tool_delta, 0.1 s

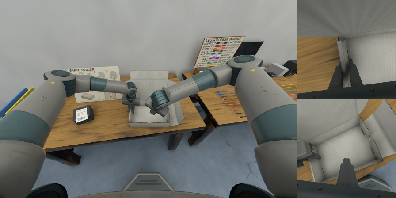R 35 557 392, -6 92 38, 84 26 -48, 0. L -141 681 484, -10 99 -1, 99 10 0, 15. Base. Head 0 47. Camera 698, 0 73 68, 100 0 0

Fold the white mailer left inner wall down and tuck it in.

R472476497509503477501 L500499501502501500498 B500500500
